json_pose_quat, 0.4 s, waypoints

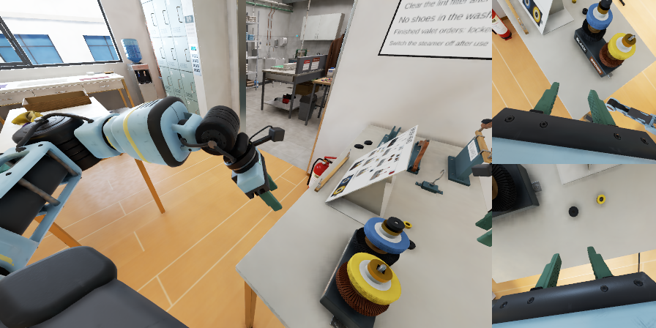R 625 -404 961, 0 2 -100, 92 -38 -1, 49. L 474 84 1025, 23 -52 -83, -91 -42 1, 54. Base. Camera 193 35 1326, 73 32 -60, 40 -92 0
{"right": {"position": [0.625, -0.404, 0.961], "rotation": [0.007, -0.831, -0.555, -0.003], "gripper": 0.049}, "left": {"position": [0.474, 0.084, 1.025], "rotation": [0.163, 0.805, -0.515, 0.246], "gripper": 0.054}, "base": [0.000, 0.000, 0.000]}

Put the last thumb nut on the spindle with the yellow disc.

{"right": {"position": [0.645, -0.376, 0.907], "rotation": [0.002, -0.687, -0.727, -0.001]}}
